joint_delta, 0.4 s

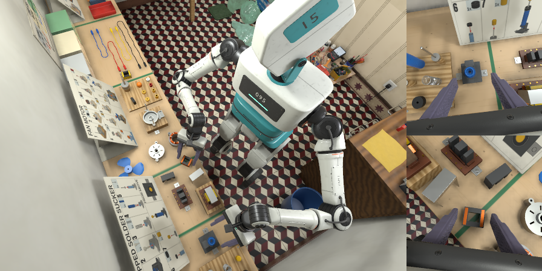R joints 33 32 -54 122 -148 91 39, 436 -93 837, 38 17 -91, 41 -91 0, 75. L joints 55 51 -51 105 -121 82 30, 557 256 930, 42 -10 -90, -24 -97 0, 76. Torso joints 377. Camera 647 179 1887, -31 -27 -91, -74 67 6

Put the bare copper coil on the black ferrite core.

R485503490488483475498464
